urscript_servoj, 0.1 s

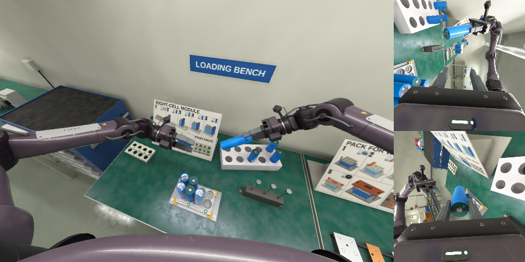R joints 90 69 -99 97 -48 47 -59, 495 -193 302, -1 83 -56, 19 -55 -81, 39. L joints 84 57 -111 102 -7 56 -36, 435 45 305, -25 -95 -18, -12 -15 98, 52. Torso joints 880. Base. Camera 136 4 739, 66 3 -75, 5 -100 0
servoj([1.5697, 1.2085, -1.7245, 1.6889, -0.8319, 0.8144, -1.0375]) # right
rq_move(164) # right
servoj([1.4719, 0.9945, -1.9385, 1.7717, -0.1286, 0.9757, -0.6332]) # left
rq_move(134) # left
set_torso([0.880])
set_base([0.000, 0.000, 0.0000])

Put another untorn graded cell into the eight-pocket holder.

servoj([1.3343, 1.3158, -1.6226, 1.8372, -0.4761, 0.8420, -0.7916]) # right
rq_move(255) # right
servoj([1.2868, 1.0139, -1.7912, 1.7141, 0.0350, 1.0364, -0.4619]) # left
